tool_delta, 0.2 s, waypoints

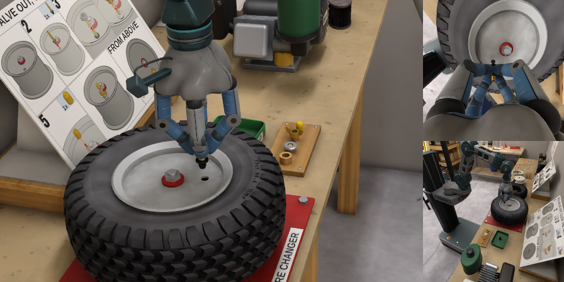R -55 545 842, 0 100 0, 1 0 100, 3, tips 0 -11 155, 12 0 156, 0 10 156, -10 0 156. Camera 734, -4 54 84, 100 7 0

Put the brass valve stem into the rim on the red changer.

R500500516500500500497t500518489i473500481m500472479r528500481
